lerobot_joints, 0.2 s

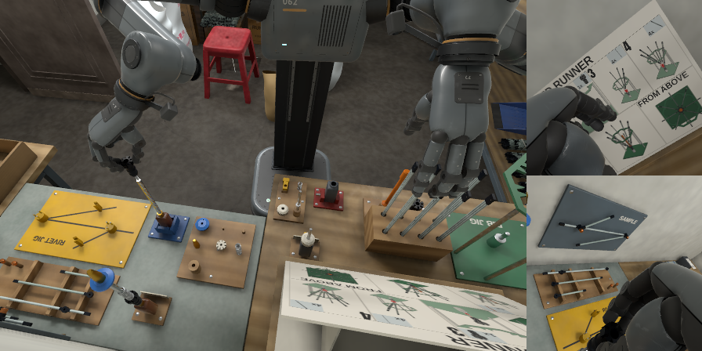R joints 69 94 -68 125 60 -94 106, 546 -382 317, 1 -6 -100, 53 -85 6, 18, tips 17 30 123, 25 64 124, 6 64 124, -13 42 56. L joints 69 60 -39 115 63 -97 60, 590 142 429, 0 0 -100, -100 0 0, 96, tips 17 13 122, 29 -106 123, 6 -107 125, -18 -107 121. Torso joints 639. Base. Camera 887 -69 778, -58 -6 -82, -8 100 -1
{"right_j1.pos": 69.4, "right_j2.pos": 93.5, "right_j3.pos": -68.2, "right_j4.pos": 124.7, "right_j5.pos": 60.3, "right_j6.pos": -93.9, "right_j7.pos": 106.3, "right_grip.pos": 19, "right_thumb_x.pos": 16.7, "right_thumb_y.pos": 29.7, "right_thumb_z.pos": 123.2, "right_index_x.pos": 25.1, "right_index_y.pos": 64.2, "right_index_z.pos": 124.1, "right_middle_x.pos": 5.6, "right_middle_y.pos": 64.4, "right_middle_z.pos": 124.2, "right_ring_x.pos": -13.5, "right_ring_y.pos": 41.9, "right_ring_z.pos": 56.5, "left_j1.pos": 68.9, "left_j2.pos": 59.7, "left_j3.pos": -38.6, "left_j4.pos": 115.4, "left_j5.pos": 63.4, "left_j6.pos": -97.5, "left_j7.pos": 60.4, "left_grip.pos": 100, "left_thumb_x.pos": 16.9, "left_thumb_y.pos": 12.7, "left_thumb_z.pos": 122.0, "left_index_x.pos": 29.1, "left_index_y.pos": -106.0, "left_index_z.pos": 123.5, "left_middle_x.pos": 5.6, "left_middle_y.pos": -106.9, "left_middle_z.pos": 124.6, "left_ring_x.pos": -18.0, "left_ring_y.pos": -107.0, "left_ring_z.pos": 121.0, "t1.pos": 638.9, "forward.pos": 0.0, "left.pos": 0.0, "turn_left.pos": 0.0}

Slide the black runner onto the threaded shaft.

{"right_j1.pos": 68.7, "right_j2.pos": 93.4, "right_j3.pos": -68.5, "right_j4.pos": 124.7, "right_j5.pos": 59.6, "right_j6.pos": -93.3, "right_j7.pos": 106.7, "right_grip.pos": 3, "right_thumb_x.pos": 18.0, "right_thumb_y.pos": 41.4, "right_thumb_z.pos": 120.1, "right_index_x.pos": 24.1, "right_index_y.pos": 57.9, "right_index_z.pos": 122.4, "right_middle_x.pos": 5.6, "right_middle_y.pos": 59.7, "right_middle_z.pos": 122.6, "right_ring_x.pos": -13.3, "right_ring_y.pos": 42.0, "right_ring_z.pos": 56.4, "left_j1.pos": 68.9, "left_j2.pos": 59.7, "left_j3.pos": -38.5, "left_j4.pos": 115.4, "left_j5.pos": 63.4, "left_j6.pos": -97.5, "left_j7.pos": 60.4, "left_grip.pos": 100, "left_thumb_x.pos": 16.9, "left_thumb_y.pos": 12.7, "left_thumb_z.pos": 122.0, "left_index_x.pos": 29.1, "left_index_y.pos": -106.0, "left_index_z.pos": 123.5, "left_middle_x.pos": 5.6, "left_middle_y.pos": -106.9, "left_middle_z.pos": 124.6, "left_ring_x.pos": -18.0, "left_ring_y.pos": -107.0, "left_ring_z.pos": 121.0, "t1.pos": 638.9, "forward.pos": 0.1, "left.pos": 0.0, "turn_left.pos": 0.0}
